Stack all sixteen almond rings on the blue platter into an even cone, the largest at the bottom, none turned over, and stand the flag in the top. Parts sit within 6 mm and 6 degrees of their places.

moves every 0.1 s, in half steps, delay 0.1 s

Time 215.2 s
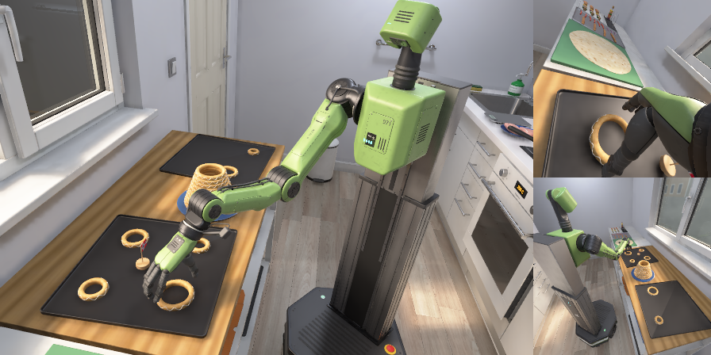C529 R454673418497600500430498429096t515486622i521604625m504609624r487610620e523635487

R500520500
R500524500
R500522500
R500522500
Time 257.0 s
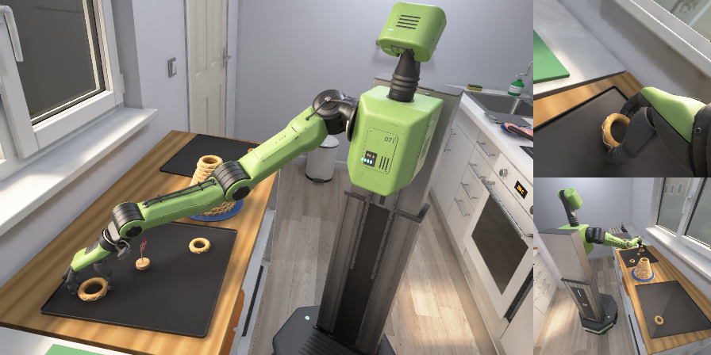C529 R400680420499600498402499483066t515505625i521587625m504587625r487587622e486624467

Rt500506500i500498500m500501500
Rt500508500
Rt500510500i500494500m500497500r500499500
Ri500493500m500496500r500497500
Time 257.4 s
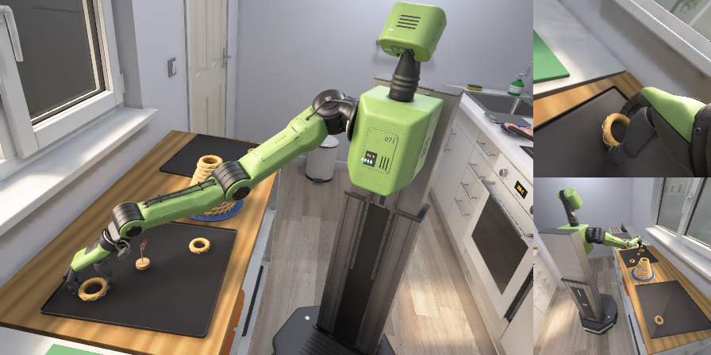C529 R400680420499600498402499483064t515507625i521587625m504587625r487583622e486624467

Rm500495500
hold
R500500500
R500492500
R500482500500502500500
R500476500
R500476500500502500500
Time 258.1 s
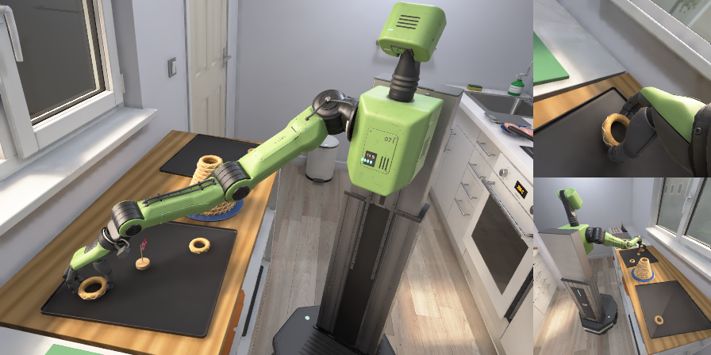C529 R400679420499600498401499483063t515507625i521585625m504585626r487581622e486624467

R502476500500502500500
R500478500500502500500
R500488500
hold
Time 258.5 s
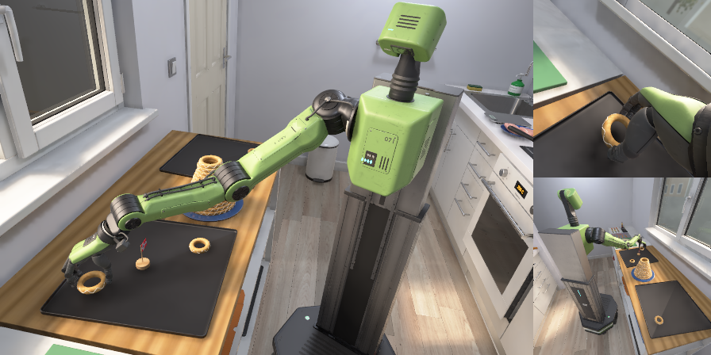C529 R400674420499600498401499485063t515507625i521585625m504585626r487581622e486624468

hold
R500498500
R500490500e500492500
R500478500e500480500
R502472500e500472500
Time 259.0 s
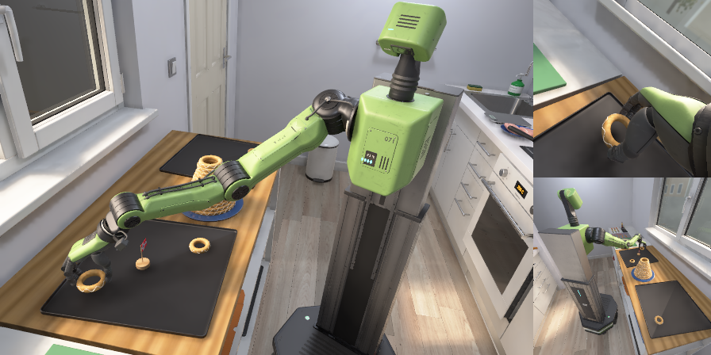C529 R400672420499600498401499485063t515507625i521585625m504585626r487581622e486623468

R502478500e502478500
hold
hold
hold
